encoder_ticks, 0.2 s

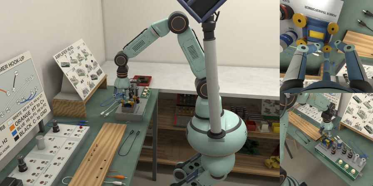R joints -12 12 109 -1 50 -67, 417 99 978, 0 3 -100, 18 98 3, 18, tips 0 -16 146, 16 8 146, -15 10 146. Torso joints 241. Base. Camera -87 1375 1668, 27 -86 -42, -96 -29 -1
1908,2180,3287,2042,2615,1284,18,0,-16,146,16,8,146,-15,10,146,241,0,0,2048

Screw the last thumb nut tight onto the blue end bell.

1907,2176,3289,2040,2613,1440,3,0,-5,141,2,2,139,-2,1,139,241,0,0,2048
